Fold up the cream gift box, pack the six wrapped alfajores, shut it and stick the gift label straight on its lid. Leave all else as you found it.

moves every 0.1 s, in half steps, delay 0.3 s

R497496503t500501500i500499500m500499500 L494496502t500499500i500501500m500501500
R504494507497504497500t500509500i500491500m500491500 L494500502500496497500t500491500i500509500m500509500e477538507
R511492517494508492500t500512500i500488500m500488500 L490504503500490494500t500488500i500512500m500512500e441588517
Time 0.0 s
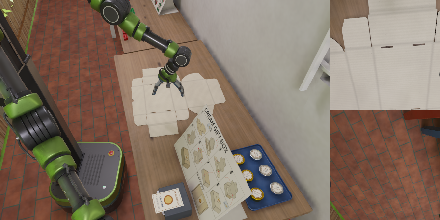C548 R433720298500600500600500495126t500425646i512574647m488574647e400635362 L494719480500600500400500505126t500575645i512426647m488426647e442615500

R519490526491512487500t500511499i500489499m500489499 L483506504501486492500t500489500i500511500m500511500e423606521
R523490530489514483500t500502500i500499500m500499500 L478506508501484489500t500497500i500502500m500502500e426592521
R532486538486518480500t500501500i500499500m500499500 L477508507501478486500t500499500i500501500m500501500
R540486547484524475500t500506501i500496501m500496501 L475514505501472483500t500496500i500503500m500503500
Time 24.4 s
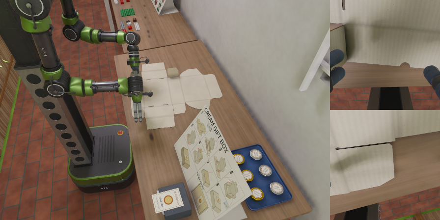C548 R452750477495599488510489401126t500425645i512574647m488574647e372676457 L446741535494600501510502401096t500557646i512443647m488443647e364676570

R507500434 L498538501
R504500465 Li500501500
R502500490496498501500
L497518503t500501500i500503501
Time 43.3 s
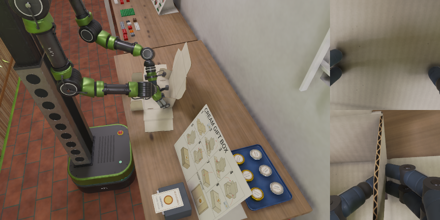C548 R491754493549587505509500400000t500491643i512506646m488505646e386677458 L473758525507600502510502401102t500561645i512443647m488440647e389675564

L476444531498510491500t500487500i500512500m500513500
L476442549499508490500t500488500i500512500m500512500
L475462566501504492500t500488500i500512500m500512500
L478482576500500494500t500488500i500512500m500512500
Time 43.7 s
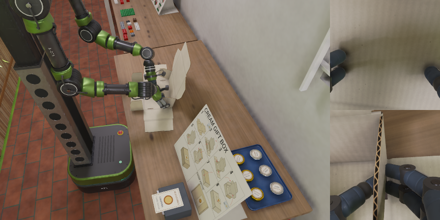C548 R491755493548587505509500400000t500492643i512506646m488505646e386677458 L471755527508600501508501400083t500551645i512451647m488451647e384676565

L481490577500500494500t500488500i500512500m500512500
L484494577500500494500t500488500i500512500m500512500
L480494572501500492500t500488500i500512500m500512500
L475496563502500487500t500496499i500503499m500503499
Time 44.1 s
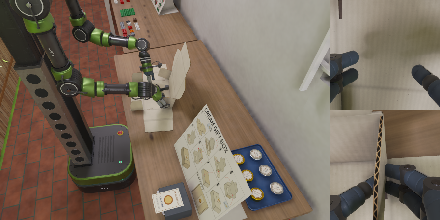C548 R491754493548587505509500400000t500492643i512506646m488505646e386677458 L468749536513599501506500400058t500539645i512463647m488463647e377677567

R496518501 L469498547503500479500t500486496i500511497m500511497
L461502522502500469500t500498500i500501500m500501500
L456502506504500462500t500492498i500507499m500507499
L456502498503500458500t500502502i500499501m500499501
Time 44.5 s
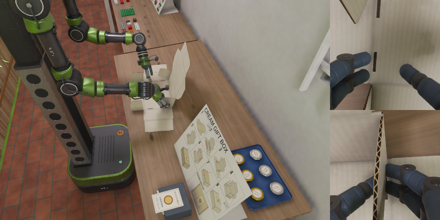C548 R491755493548588505509500400000t500492643i512506646m488505646e386677458 L465747549518598501506500400033t500526645i512476646m488475646e369677568

L458502497505500456500t500497500i500503500m500503500
L461504497504500455500t500503502i500498501m500499501
L462506496504500455500
L463506497502500456500t500503501
